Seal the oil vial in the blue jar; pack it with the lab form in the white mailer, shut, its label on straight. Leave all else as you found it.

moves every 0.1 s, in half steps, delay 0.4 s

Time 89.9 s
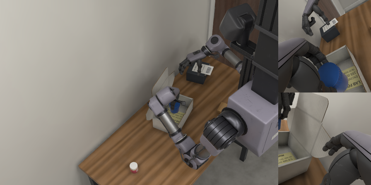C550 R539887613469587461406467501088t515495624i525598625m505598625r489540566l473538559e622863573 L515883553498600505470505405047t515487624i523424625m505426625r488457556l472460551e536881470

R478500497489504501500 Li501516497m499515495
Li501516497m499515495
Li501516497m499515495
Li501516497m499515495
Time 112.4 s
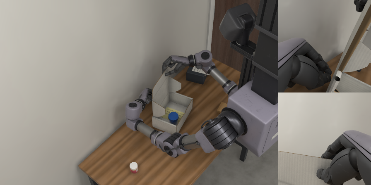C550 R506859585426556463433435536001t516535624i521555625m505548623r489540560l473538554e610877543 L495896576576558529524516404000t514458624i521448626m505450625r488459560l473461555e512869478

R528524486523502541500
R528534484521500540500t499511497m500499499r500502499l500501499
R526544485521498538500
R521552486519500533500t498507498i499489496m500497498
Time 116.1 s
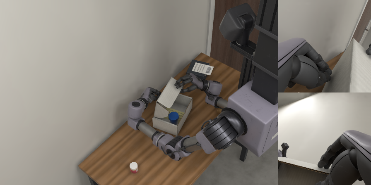C550 R524880576404520480477403511030t510510624i521551624m505560628r488543556l472540551e622884523 L499893574575559529525516404000t514457624i521448626m505450625r488458558l473461554e516872474

R521526488486508472500 L518506491t501493497i500505498m500504498
R516524490487506475500 L514508494t502490496i499507497m500505497r500499499l500499499
R513522492490506478500 L513508494t502491497m500505498r500499497l500499498
R508514494494504486500 L508506496499500502500t501500500i500502499m500501500
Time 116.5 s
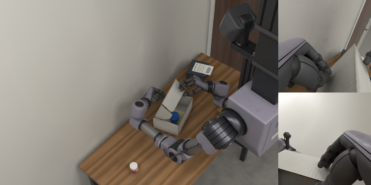C550 R529885574409536481460411521030t510510624i521551624m505560627r488543556l472540551e630886518 L502891572575560529525516404000t514457623i521448626m505450625r488459559l473461554e519875472

R503506497m500499500 Lr500500499
R500502500499500497500m500499500 L502502501500500500500i500502500r500501501l500500501
Lm500501500r500501502
Rm500499500 Lt500499499i500503499r500501502l500501502
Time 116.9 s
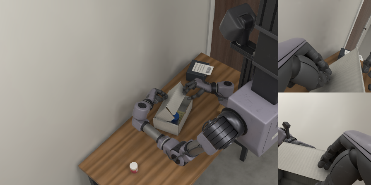C550 R533890572415549482448420530029t510510624i521551624m505556626r488543556l472540551e636886515 L505892571574560529524517404000t514456623i521448625m505450625r488458558l472461553e521876470

L501502498t500494498i500505498m500503498
R503506499499500497500m500499500 L501506498t501491496i500506497m500505497r500499499l500500499
R505514497496500492500m500499500 L501512498499498502500t500499500i500502500m500501500r500499498l500499498
R507522498495500490500m500499499 L501520498r500499499l500499499
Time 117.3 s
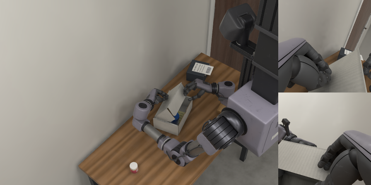C550 R533890572416551482446422531028t510510624i521551624m505554626r488543556l472540551e636886515 L505893571574560529524517404000t515457623i521448626m505450625r488459559l473461554e521876470

R509524499494498487500 L503524497499496502500i500502499r500500501l500500501
R509528497495498488500m500499500 L503524497t500497499i500504498m500502498r500501502
R507528498497500491500 L503522497499498502500t500492497i500506497m500504497r500501501
R505530497498502493500m500501501 L503520497m500504497r500500498l500500498
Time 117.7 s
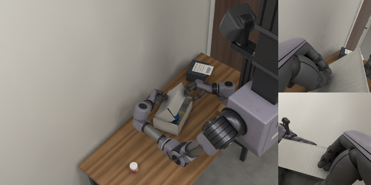C550 R534893571418554481443425533026t510510624i521551624m505552625r488543556l472540551e637886515 L505894571573561530525517405000t515457623i521447626m505450625r488458558l472460553e521876470

R505528497497502495500 L505518497499498502500t499500499i500500499m500501500l500499498
R506524496497500495500 L507516498t500497499i500502499r500500499l500500499
R508516496499500496500 L508516496499500502500m500501500r500500501l500500501
R508510496499500496500 L510516495t501495499i500503499m500501500r500500502l500501502
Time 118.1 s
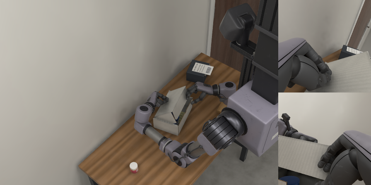C550 R536899571422559479438430534025t510510624i521551624m505549624r488543556l472540551e639886515 L505898570573561531526517405000t514457623i521449626m505450624r488459559l473461553e522877469

R508506494499502496500 L510518495499500504500t501494499i500502499
R512504495 L513520494t501493498i500503498m500502499
R515502499499500497500 L513522494497500501500t501491498i500504498m500503499
R530490505499500497500 L512520495t502490497r500500499l500499499
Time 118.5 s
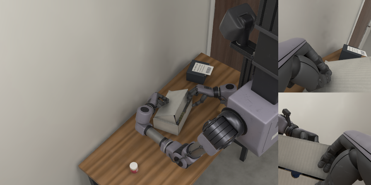C550 R538902570424561479436432535024t510510624i521551624m505548623r488543556l472540551e641886514 L506900570572562532527518405000t514458623i521450625m505451624r488458559l472461553e523878468

R548476513 L512520495t502489497i500505498m500505499r500500498l500499498
R560470517 L510518495497500501500t502488496i499506497m500505498r500499498
R560468517t500498500 L508512496t502489496r500499498l500500498
R540476513t499497500 L505512497t502491497i500504498m500503498l500500499
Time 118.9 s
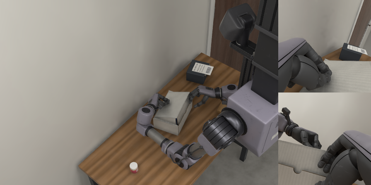C550 R541903570425562479435434536025t510510624i521551624m505549623r488543556l472540551e645886514 L507901570571563532527518405000t514457624i521450625m505450624r488458559l473461554e525878467

R521488507500500500500 L505514497
R506498500t499498500 L505516497m500503499
R503500499t500498500 L503512497t501498499i500501499m500501500
L503512497i500500499r500501502l500501502
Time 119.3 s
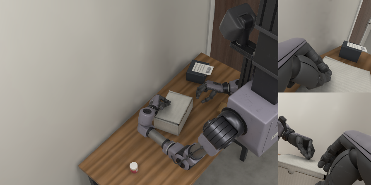C550 R552897573425563479434434536027t510509624i521551624m505552624r488543556l472540551e656884518 L508903569570564531527517405000t514457624i521450625m505451624r488457557l472460551e526879467

Lm500500501r500501503l500501503
L503512497r500501503
hold
Ll500500501
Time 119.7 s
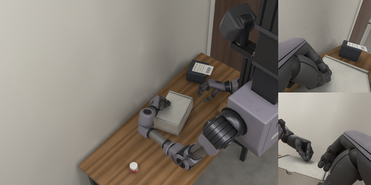C550 R553896574425563479434434536030t509507624i521551624m505552624r488543556l472540551e657884519 L508904569570564531527518405000t514459624i521450625m505451624r488458557l472461552e526879467

Lt500497499
Li500499500m500500501
hold
hold
R503500497 Lr500500501
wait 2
Lt500498499
R501502498
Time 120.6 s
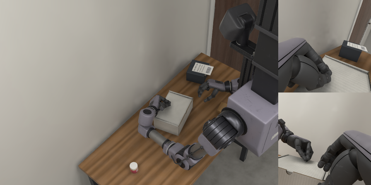C550 R553896574425563479434434536030t509506624i521551624m505552624r488543556l472540551e657884519 L508904569570564531527518405000t514459624i521450625m505451624r488458560l473461555e526879467

Rt506520500i502517501m500516501r500498508l501498506 L503508497i500498500
Rt506516500m500518501 L503492497i500498500
R504498499502500501500i501516501m500516501 L503472497t500498499i500498500
R514494502507502504500i501508500m500508500r500499504l500499504 L500452500501502503500i500498500
R526492510511508510500m500503500r500499503 L493442502503504505500i500498500
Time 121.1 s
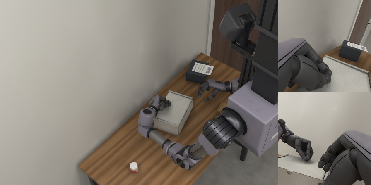C550 R553896574425563479434434536030t510510625i521554625m505555625r488542557l472540552e657884518 L508904569570564531527517405000t514459624i521450625m505451624r488458561l473461555e526879467

R544492519518514514500 L491442501504506506500i500498500
R560492523524518516500l500500501 L490446499504506506500i500498500
R571494529527522515500 L492450498504508508500i500498500
R571498533527526513500 L493454496505508510500i500498500m500501499
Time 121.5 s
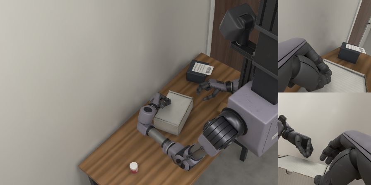C550 R556895575423561483437430535034t515522624i523571625m505571625r489540565l473537559e660883517 L508897569569565531525518405000t514460623i521450625m505451625r488458561l473461555e525879467

R563504533525524508500 L496462494505508510500i500498500
R548506526518520504500 L497472495503508505500i500498500
R528504517510512501500 L499484497501504503500i500498500
Li500498500
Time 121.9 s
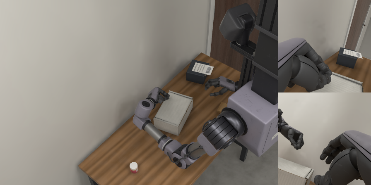C550 R569894581416554505450419530034t515522624i523571625m505571625r489540566l473537560e670880512 L506886568567568529519522404000t514460623i521450625m505451625r488458561l473461555e521877468

Li500498500
Li500498500
Li500498500
Li500498500
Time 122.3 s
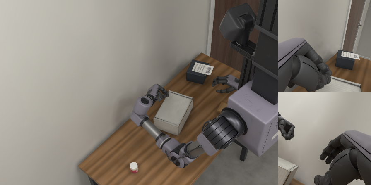C550 R575894585416551517454416527034t515522624i523571625m505571625r489540566l473537560e674878511 L506883568566570528516524404000t514460623i521450625m505451624r488458561l473461555e520876468

R498498499 Lt500498499i500498500
Li500498500
Li500498500
R499500502
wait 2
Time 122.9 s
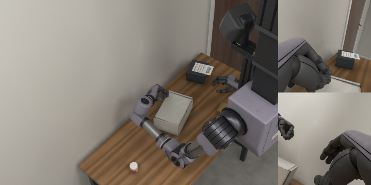C550 R575894585416552517454416527034t515522624i523571625m505571625r489540566l473537560e673878510 L506883568566570528516524404000t514460623i521450625m505451624r488458561l473461555e520876468

B499495504
B498485514
B497471527
B497457539
B496447549
Li500498500 B496438557
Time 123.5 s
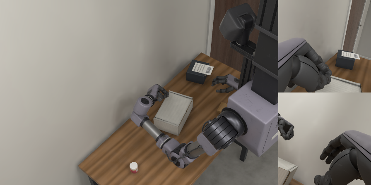C550 R575894585416551517454416527034t515522624i523571625m505571625r489540566l473537560e675878513 L506883567566570529516524404000t514460623i521450625m505451624r488458561l473461555e522876468

B496435560
B496434561
B496437558
B496444552
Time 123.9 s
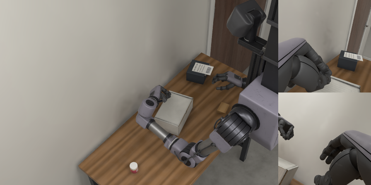C550 R576894593415551507451416521034t515522624i523571625m505571625r489540566l473537560e685878534 L510883566562570536527524407000t514460623i521450625m505451624r488458561l473461555e539876470

L498500499 B497454543
R499500497499500502500 B498467531
B499481517
hold
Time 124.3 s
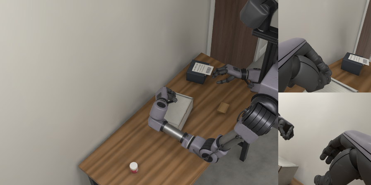C550 R578894603415551493448416513034t515522624i523571625m505571625r489540566l473537560e694878563 L517883566555570546543524413000t514460623i521450625m505451624r488458561l473461555e561876476

hold
hold
hold
R501500503
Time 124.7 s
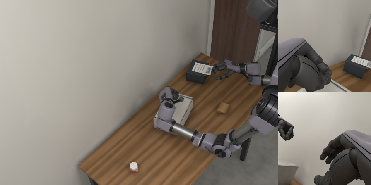C550 R577894608415551486448415509034t515522624i523571625m505571625r489540566l473537560e696878574 L520883567551569550549524416000t514460623i521450625m505451624r488458561l473461555e568876479

hold
hold
R508502521503512503500 L498494499501500503500
R518504543508524507500 L497488501503498505500
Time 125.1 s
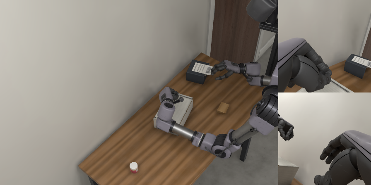C550 R577894608415551486448415509034t515522624i523571625m505571625r489540566l473537560e696878573 L519883567551570550549524416000t514460623i521450625m505451624r488458561l473461555e568876479

R527512561512534508500 L495482503503498505500
R531522567513540504500 L494482504503498505500
R533536567511544497500 L489484509505496504500
R534546559509544490500 L489488513
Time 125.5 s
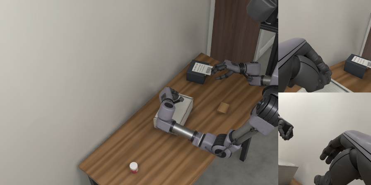C550 R579894612413549494451414511034t515522624i523571625m505571625r489540566l473537560e697878572 L519881567550570551549526417000t514460623i521450625m505451624r488458561l473461555e568876479

R531552541507536485500 L491492514504498501500
R524548529505528485500 L492494512503498499500
R516532516502518488500
hold
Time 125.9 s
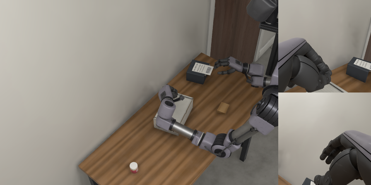C550 R584899625414548519454412516034t515522624i523571625m505571625r489540566l473537560e699877568 L517879568547570554550529418000t514460623i521450625m505451624r488458561l473461555e567876480

hold
hold
R484506503t500502500i500498500m500498500 L499500502
R471512505t500505500i500495500m500495500
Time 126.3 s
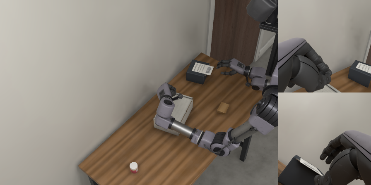C550 R589907631423554534450416522034t515522624i523571625m505571625r489540566l473537560e699877565 L516878570547569555551529419000t514460623i521450625m505451624r488458561l473461555e566875481

R460516508m500495500
R457514509500498500500t500504500i500495500m500495500
R460512512t500504500i500495500m500495500
R467506512t500504500i500495500m500495500
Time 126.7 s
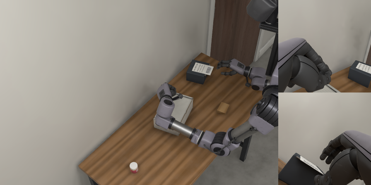C550 R588908631423555534450416522032t515523624i523570625m505570625r489540566l473537560e696878565 L516878570547569555551529419000t514460623i521450625m505451624r488458561l473461555e566875481

R474502510t500504500i500495500m500494500
R481500507t500504500i499495500m500494500
R490500505t500504500i499495500m500494500
Rt500504500i499494500m500494500
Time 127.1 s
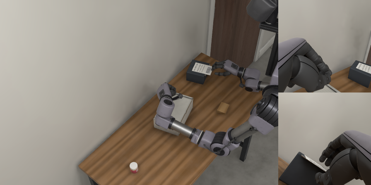C550 R579911634423555533450416522020t515529624i522564625m505563626r489540566l473537560e687882566 L516878570547569555551530419000t514460623i521450625m505451624r488458561l473461555e566875481

Rt500504500i499494500m500494500
Rt500504500i499494500m500495500
Rt500505500m500500499
Rt500503499i500497499m500496498
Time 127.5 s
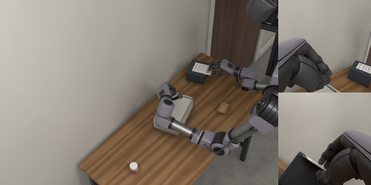C550 R576911635423555533450416522008t515534624i521557626m505556626r489540566l473537560e685883567 L516878570547569555551530419000t514460623i521450625m505451624r488458561l473461555e566875481

R500500500t501508497i500495498m500494497r500500498l500500498
R497490501t501513495i499492496m500491496r500500497
R495476503t501514495l500500497
R493462502i499492497r500500497
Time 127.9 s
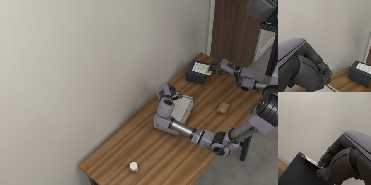C550 R576911635423555533450416522002t515536625i521553626m505554626r489540566l473537560e685883567 L516878570547569555551530419000t514460623i521450625m505451624r488458561l473461555e566875481

R491452503r500500497l500500498 L500500500
R491444503l500500498
R488438505m500493497r500500497l500500498
R486432506
